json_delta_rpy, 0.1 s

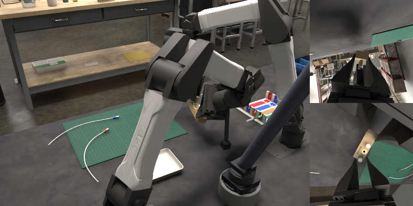R 326 -122 93, -8 20 -98, -39 90 21, 27. L 258 -98 58, 83 -7 -55, 31 88 36, 31. Camera -334 463 581, 73 -46 -51, -54 -84 -1

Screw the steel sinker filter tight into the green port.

{"right": {"position": {"x": -1.6, "y": 0.5, "z": -0.3}, "rotation": {"roll": -1.7, "pitch": -1.8, "yaw": 6.7}}, "left": {"grip": 0.28}}
